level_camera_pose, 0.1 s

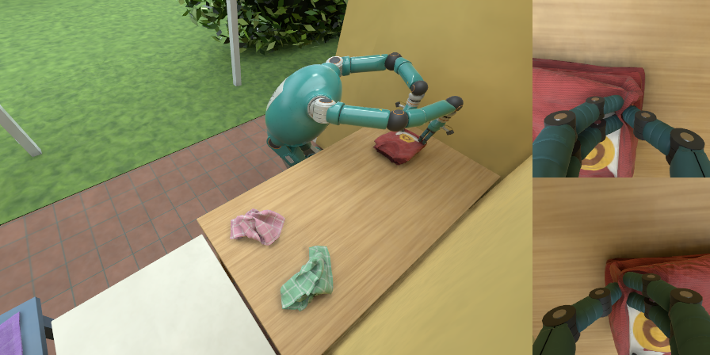R 863 873 1014, -4 100 7, -81 1 -58, 1, tips 0 -7 145, 12 10 146, -12 12 146. L 781 874 1118, 5 100 -7, 81 0 58, 0, tips 0 9 145, 12 -6 145, -12 -5 147. Base. Camera 1763, 2 76 65, 100 -2 0
R716718503496600507419501442001t500500500i500500500m500500500 L695719529505600493581500558000t500500500i500500500m500500500 B500500500

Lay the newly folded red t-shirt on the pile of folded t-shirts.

R718721505495600506419500442000t500517491i500487495m500488495 L697722531504600492581502558000t500484491i500510494m500514493
